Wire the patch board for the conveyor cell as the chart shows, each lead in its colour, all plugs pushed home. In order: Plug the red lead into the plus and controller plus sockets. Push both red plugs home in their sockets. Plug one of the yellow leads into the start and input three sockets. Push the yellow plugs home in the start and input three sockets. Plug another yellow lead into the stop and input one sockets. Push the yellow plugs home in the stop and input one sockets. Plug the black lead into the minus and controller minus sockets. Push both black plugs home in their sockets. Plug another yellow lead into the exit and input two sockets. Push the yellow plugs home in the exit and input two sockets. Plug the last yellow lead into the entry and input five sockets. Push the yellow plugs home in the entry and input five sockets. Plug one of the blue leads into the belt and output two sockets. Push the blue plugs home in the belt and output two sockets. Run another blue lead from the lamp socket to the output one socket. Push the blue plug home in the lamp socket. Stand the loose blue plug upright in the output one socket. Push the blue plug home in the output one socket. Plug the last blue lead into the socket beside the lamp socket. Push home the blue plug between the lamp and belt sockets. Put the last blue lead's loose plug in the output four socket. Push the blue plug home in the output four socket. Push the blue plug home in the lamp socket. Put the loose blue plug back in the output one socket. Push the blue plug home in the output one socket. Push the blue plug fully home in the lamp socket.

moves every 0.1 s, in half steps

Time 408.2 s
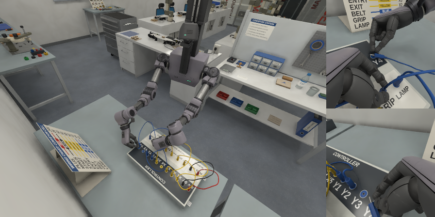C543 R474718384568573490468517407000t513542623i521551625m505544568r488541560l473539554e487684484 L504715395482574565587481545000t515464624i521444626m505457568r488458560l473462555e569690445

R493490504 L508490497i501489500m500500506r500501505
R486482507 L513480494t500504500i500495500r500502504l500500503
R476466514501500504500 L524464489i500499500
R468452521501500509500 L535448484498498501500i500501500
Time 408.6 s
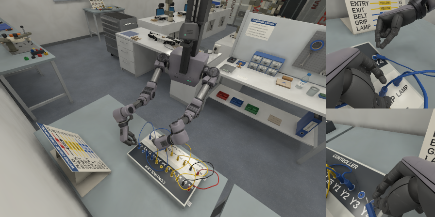C543 R470712387566574490468517407000t513542623i521551625m505544568r488541560l473539554e486684484 L508709393482574565587481546012t515472624i522434625m505457574r489460566l473463560e570690444

R465442526503502519500t501498500i500502500m500500502r500499501l500499501 L544434480498492504500
R462434530503502529500t501490501i501510501m500500505r500499504l500499504 L550428481497488507500
R465430533505502535500t501485501i501515501m500500506r500499505l500499504 L554428483496488508500
R466430535506502537500l500499504 L554426483496488508500
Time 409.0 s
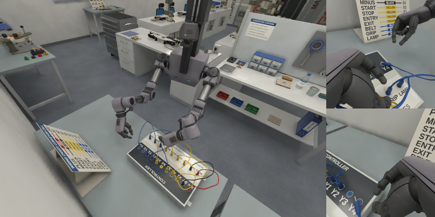C543 R462699393549586491463512408007t514531624i522562626m505544573r489540565l473538558e486685485 L518695389473575561584487553011t515472624i522435625m505457574r489460566l473463560e577691441

R467432534506502537500r500500502 L550426485496488508500
R470430534505502540500i500502500l500500501 L552424484494486506500l500500499
R476432533505502540500t501500500 L560418482493484504500
R485436532506502537500 L570410475491482504500t501506501l501504496
